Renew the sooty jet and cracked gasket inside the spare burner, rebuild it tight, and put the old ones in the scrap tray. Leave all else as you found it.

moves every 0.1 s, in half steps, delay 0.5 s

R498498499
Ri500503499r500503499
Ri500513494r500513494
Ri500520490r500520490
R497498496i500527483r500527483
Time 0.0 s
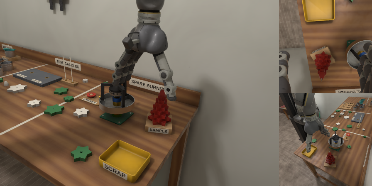C526 R507558389500600500419500559152t500408676i530590678m500590678r470590678e424453350

Ri500521485r500521485
Ri500514489r500514489
R498500495i500507494r500507494
hold
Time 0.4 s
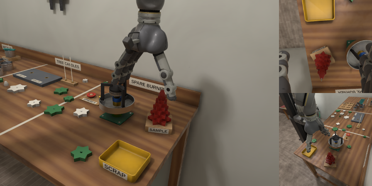C526 R507558390500600500419500559152t500408676i530598675m500590678r470598675e424453350

hold
R491492500
R482482499
R468468496500498500500
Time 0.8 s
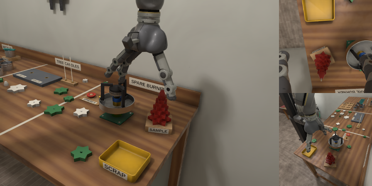C526 R507558389500600500419500559152t500407676i530623659m500590678r470623659e423453349

R455456495500496500500
R435448494500494500500
R415446492500492500500
R400454490500492500500
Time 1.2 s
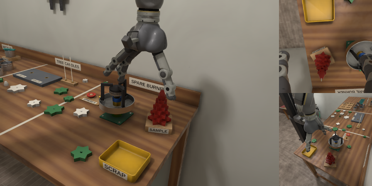C526 R506557389500600500419500559152t500407676i530624657m500590678r470624657e422453349

R393466491500492500500
R402480491499492502500
R420492492499492502500
R441500495499494502500
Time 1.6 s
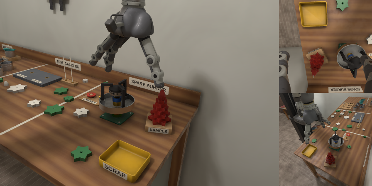C526 R494547388500600500417500556152t500407676i530624657m500590678r470624657e411448346

R459502496
R476500498499498502500
hold
hold
